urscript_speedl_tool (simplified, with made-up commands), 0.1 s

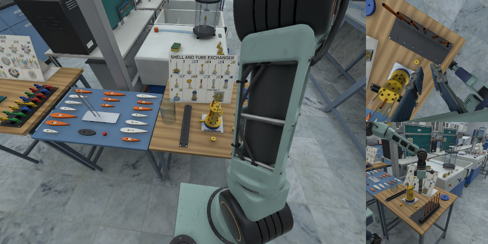R 362 464 410, -1 100 0, 61 0 -79, 22. Base. Camera 705, 0 81 59, 100 0 0

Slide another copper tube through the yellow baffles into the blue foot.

speedl(in_tool([0.113, 0.176, 0.031, 0.03, 0.01, 0.54]), a=5)
rq_move(215)
set_base([0.000, 0.000, 0.00])
